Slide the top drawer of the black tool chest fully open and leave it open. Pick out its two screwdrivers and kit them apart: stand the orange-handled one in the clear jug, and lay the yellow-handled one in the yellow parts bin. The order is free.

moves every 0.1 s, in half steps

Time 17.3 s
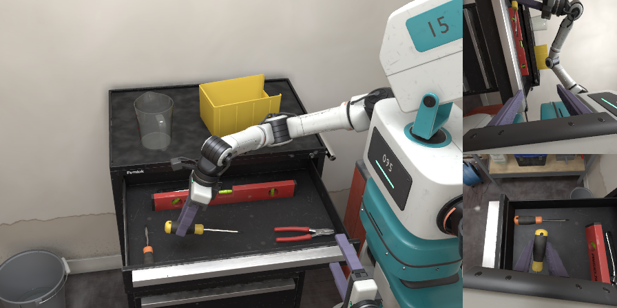C537 R473759511464593493498507600031e540721573 L572746478483501599500400501089e610700357

R513438588510502508500
R514440589510500508500
R514442589509500506500
R514442589506502506500
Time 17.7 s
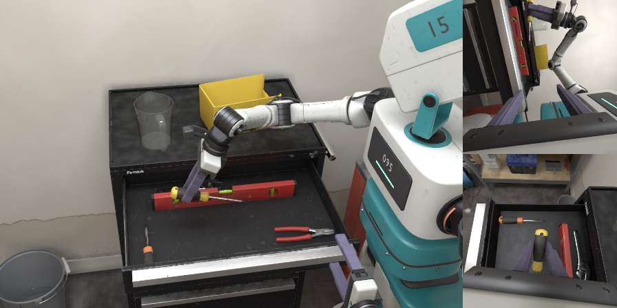C537 R476746530458591499498500600031e544715587 L572746478483501599500400501089e610700357

R515442591506502506500
R515444591507500503500
R515446591506500501500
R516448593504502502500
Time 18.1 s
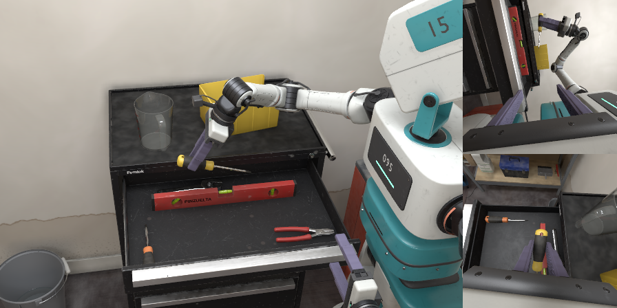C537 R479734550455589503498496600031e551709600 L572746478483501599500400501089e610700357

R517452594504502502500
R519454593504500499500
R517456594
R517456594502500499500
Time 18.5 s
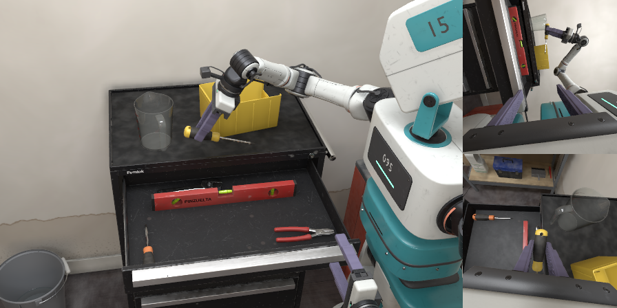C537 R483723571454589505499494600031e561702612 L572746478483501599500400501089e610700357

R521460597502500499500
R522464598502500496500
R522468598501500494500
R522472598500500493500
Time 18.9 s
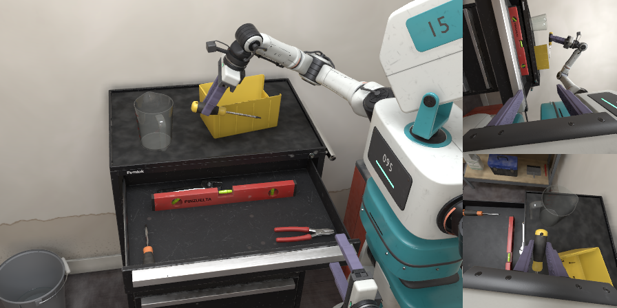C537 R487715592456590505498493600031e572695620 L572746478483501599500400501089e610700357

R526478600500500493500
R528484599499500491500
R530494600497500488500
R531504597496500486500
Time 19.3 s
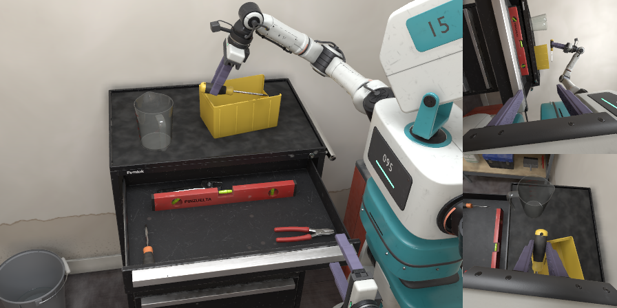C537 R492712611461592504497495600031e581690624 L572746478483501599500400501089e610700357

R530512588496500486500
R528516575497500488500
R521516553496500491500
R515512533498500494500
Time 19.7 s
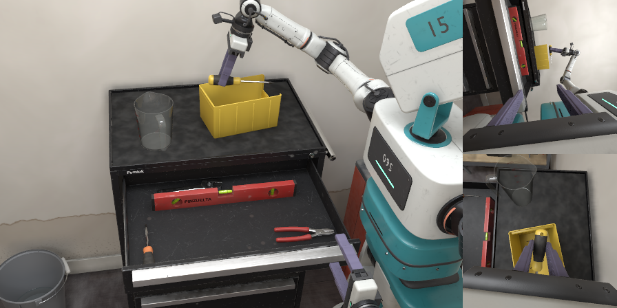C537 R499714629470595500497499600031e583688625 L572746478483501599500400501089e610700357

R508506516499500496500
hold
hold
hold
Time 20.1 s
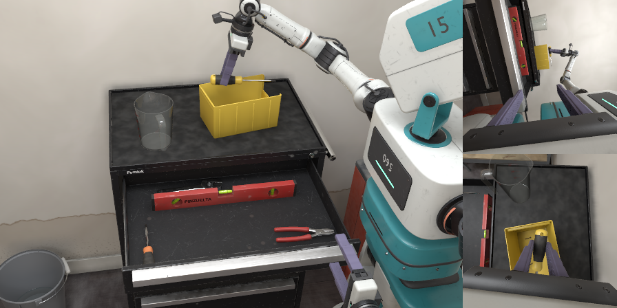C537 R500716633473596499496500600031e583688625 L572746478483501599500400501089e610700357

hold
R497514499
R496530501500498500500
R497550502500496500500
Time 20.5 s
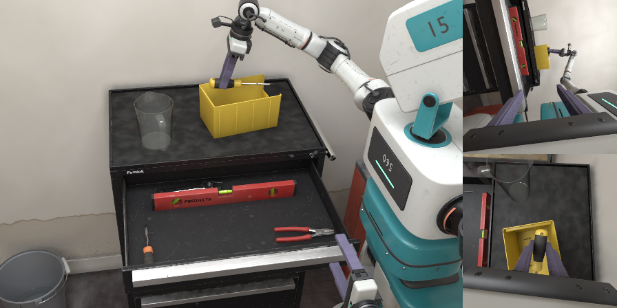C537 R499720633473596499495500600031e584688625 L572746478483501599500400501089e610700357

R495564503500496500500
R495570503
R496572501499498503500
R496570501
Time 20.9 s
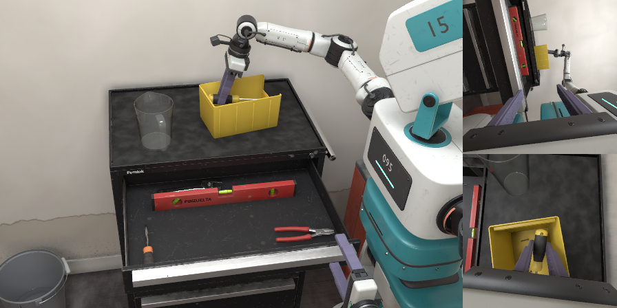C537 R498736633472596498493500600031e590684627 L572746478483501599500400501089e610700357

R497566499499500503500
R497558499499500503500
R500546500
R500528500
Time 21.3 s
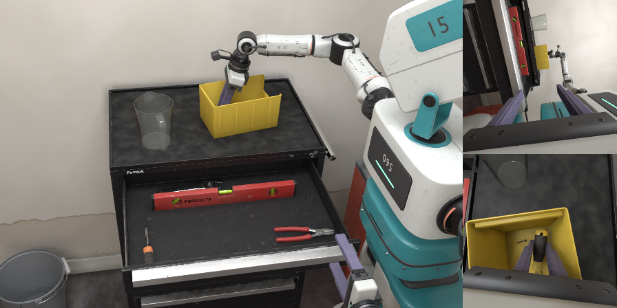C537 R498748633470595498493500600031e593682627 L572746478483501599500400501089e610700357

R500516500500500500514
R500508500
hold
hold
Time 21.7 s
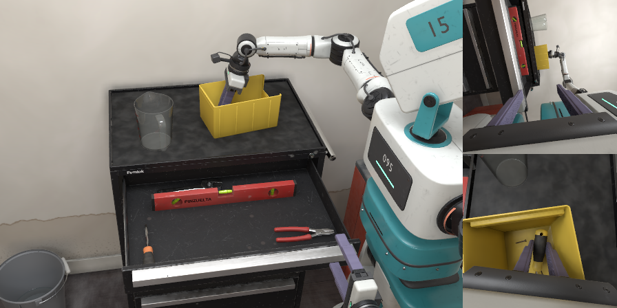C537 R498749633470595498493500600037e592683627 L572746478483501599500400501089e610700357

R500502500
hold
hold
hold
hold
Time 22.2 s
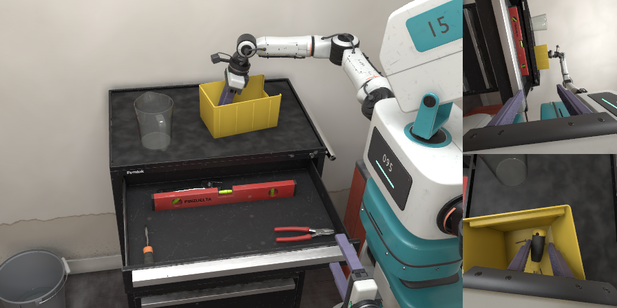C537 R498749633470595498493500600045e592683627 L572746478483501599500400501089e610700357

R500490500
R500478500
R500460500
R500444500
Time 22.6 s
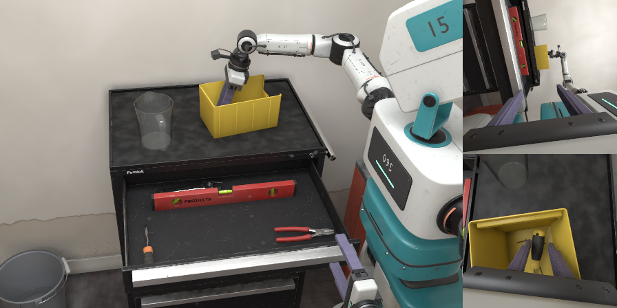C537 R498744633470595498493500600045e593682627 L572746478483501599500400501089e610700357

R500428500
R499418498
R497414492502498503500
R491416482504496509497
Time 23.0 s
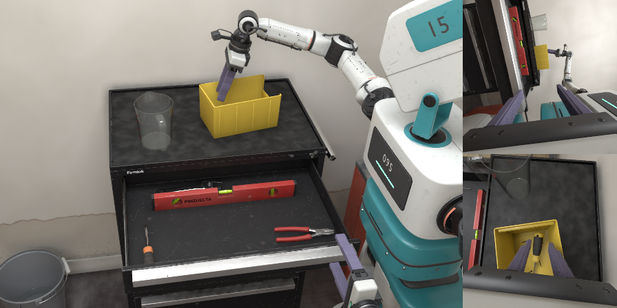C537 R497730633470595498493500600045e590685626 L572746478483501599500400501089e610700357

R482432462506494520500
R470452441508490531500
R463472419510484537500
R457488403512480540500
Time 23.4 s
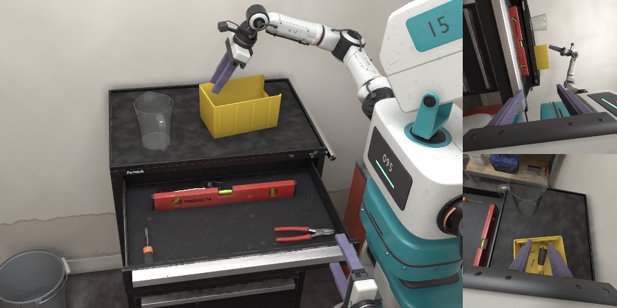C537 R492716620451587501486491599042e596679627 L572746478483501599500400501089e610700357

R457500396514480539500
R461506394516480535500
R462510393517478529500
R463512395518478524500
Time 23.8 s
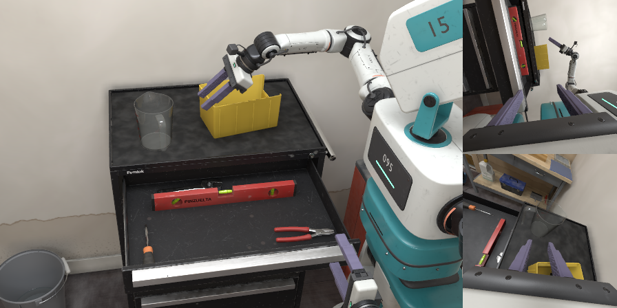C537 R483716598430571502476473593042e598677627 L572746478483501599500400501089e610700357

R465514396519478518500
R467518397521478513500
R470524397523480509500e412582477
R470526397525480505500e406580464
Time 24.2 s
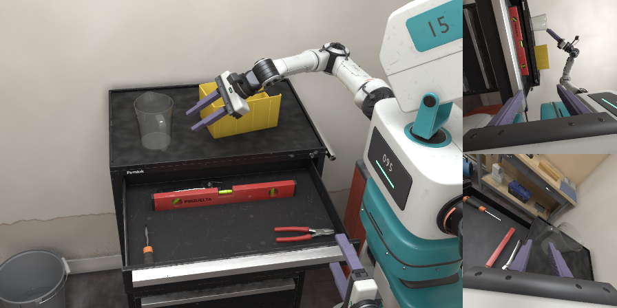C537 R476721575423563501466456583042e582692624 L572746478483501599500400501089e610700357

R471528399524478501500e404572449
R474532400525478498500
R475534401524476493500
R475536401527476489500
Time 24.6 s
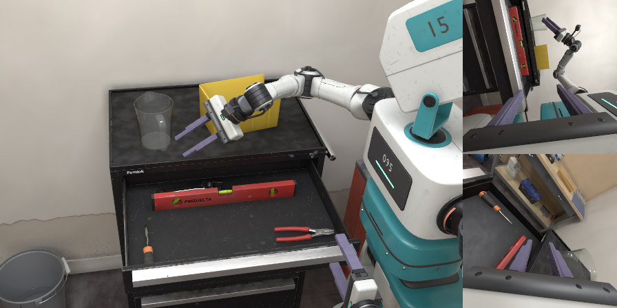C537 R470727553423564500452443566042e562706612 L572746478483501599500400501089e610700357

R477540400524474486500
R478542399525472483500
R480542401523470480500
R481544402522470478500
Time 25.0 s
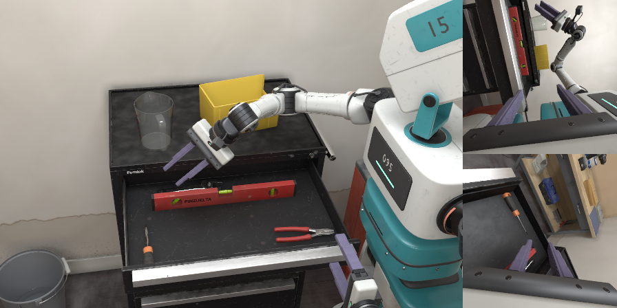C537 R465736531432574499433439543042e546711594 L572746478483501599500400501089e610700357

R481546402522468476500
R482548401520466472500
R483548403516464470500
R485548405515462468500
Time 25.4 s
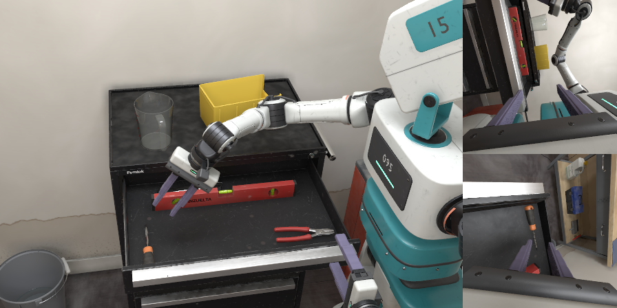C537 R461747510450587496414451514042e535709573 L572746478483501599500400501089e610700357

R485544412513462469500
R488538421508466473500
R492528445506476479500
R497518466503486486500
